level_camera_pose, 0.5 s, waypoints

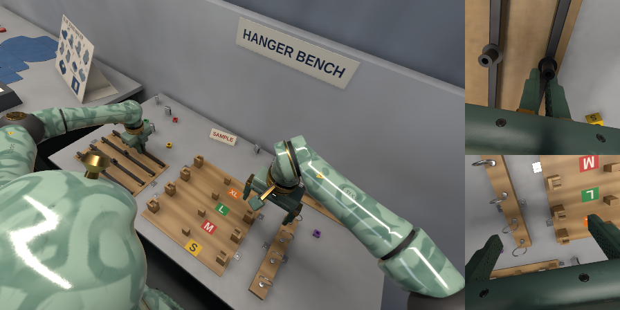R 158 502 251, 0 100 0, -84 0 54, 110. L -297 735 602, 0 100 0, 54 0 84, 9. Base. Camera 751, 11 76 64, 99 -14 0
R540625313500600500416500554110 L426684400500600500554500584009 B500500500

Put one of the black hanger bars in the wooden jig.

L438669395500600500554500584000
